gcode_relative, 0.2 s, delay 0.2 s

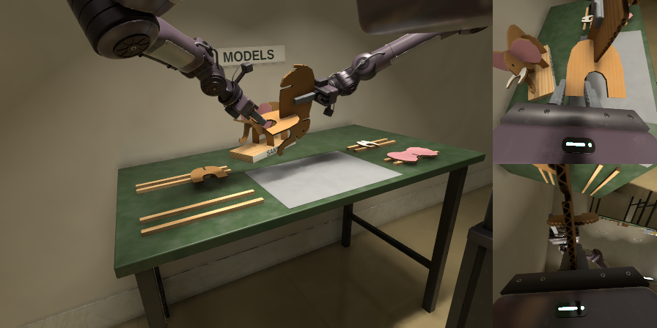R 492 -32 248, -4 99 -14, -95 -9 -29, 6. L 540 74 199, 24 -74 -63, -95 -6 -29, 34. Base. Camera -210 461 363, 86 -38 -35, -43 -90 -7

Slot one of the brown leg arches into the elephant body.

T1 G91 G1 X0.0 Y0.0 Z0.0 A0.0 B0.0 C0.0 S0.0
T2 G91 G1 X0.4 Y-7.3 Z1.0 A0.0 B0.0 C0.0 S20.8
